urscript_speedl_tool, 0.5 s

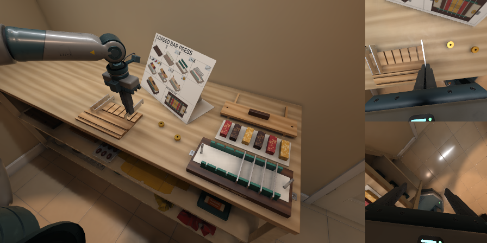R 578 436 139, 0 100 0, 22 0 -98, 128. L -221 466 520, -1 100 0, 89 1 -45, 3. Base. Camera 562, 0 72 70, 100 0 0

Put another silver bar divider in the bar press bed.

speedl(in_tool([0.001, 0.000, 0.000, 0.00, 0.00, 0.00]), a=5) # right
rq_move(0) # right
speedl(in_tool([-0.026, 0.275, -0.028, 0.00, 0.00, 0.00]), a=5) # left
rq_move(255) # left
set_base([0.000, 0.000, 0.000])
